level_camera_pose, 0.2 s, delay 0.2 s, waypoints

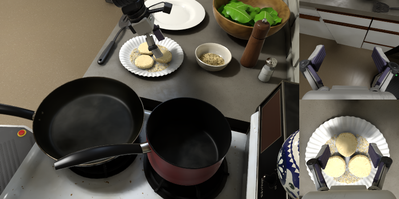R 46 580 731, 52 85 -5, -10 0 -99, 81. L -400 426 1171, 78 62 -1, -7 8 -99, 96. Camera 647, 1 76 65, 100 -2 0
R511645433552585495490500401081 L400607543578562499493508401096

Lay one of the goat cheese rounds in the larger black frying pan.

R514648434 L400607543579562500493508401096
